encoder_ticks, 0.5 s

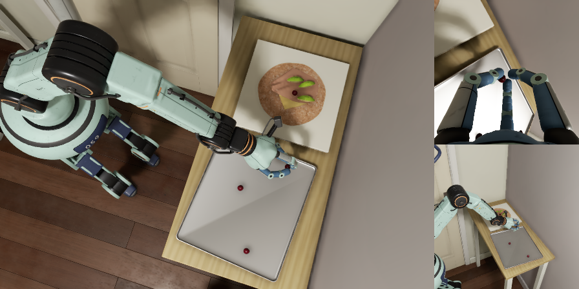R joints -21 29 108 8 -18 51, 615 236 81, 75 27 -60, 57 -72 39, 11, tips 0 -14 147, 10 6 145, -12 9 147. Torso joints 253. Base. Camera 567 -29 1036, -15 20 -97, 82 58 0
1813,2375,3272,2142,1842,2627,11,0,-14,147,10,6,145,-12,9,147,253,0,0,2048

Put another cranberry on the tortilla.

1705,2364,3277,2027,1882,2691,0,0,-11,145,10,5,145,-9,6,145,253,0,0,2048
